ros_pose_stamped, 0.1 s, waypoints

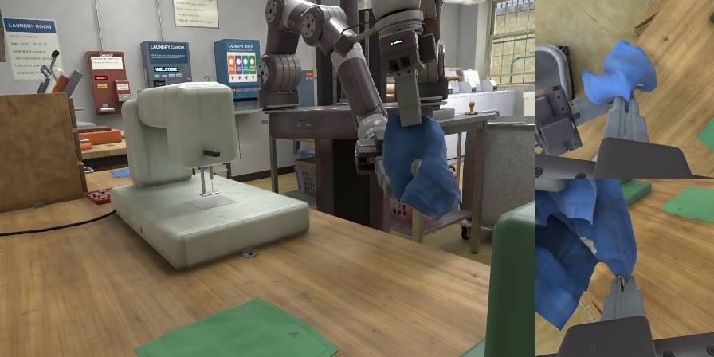R 504 106 869, 90 15 -40, 16 -99 0, 2. L 516 132 984, 10 14 -99, 98 -21 7, 2. Camera 1152 81 1029, -94 -28 -21, -27 96 -6
right_pose: {position: {x: 0.5040, y: 0.1056, z: 0.8690}, orientation: {x: -0.834, y: -0.070, z: -0.546, w: 0.044}}
right_gripper: {position: 0.0018}
left_pose: {position: {x: 0.5160, y: 0.1319, z: 0.9843}, orientation: {x: -0.772, y: -0.630, z: -0.083, w: 0.020}}
left_gripper: {position: 0.0021}

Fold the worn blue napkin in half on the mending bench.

right_pose: {position: {x: 0.5043, y: 0.1057, z: 0.8696}, orientation: {x: -0.836, y: -0.081, z: -0.542, w: 0.042}}
right_gripper: {position: 0.0038}
left_pose: {position: {x: 0.5178, y: 0.1321, z: 0.9843}, orientation: {x: -0.782, y: -0.616, z: -0.089, w: 0.017}}
left_gripper: {position: 0.0030}
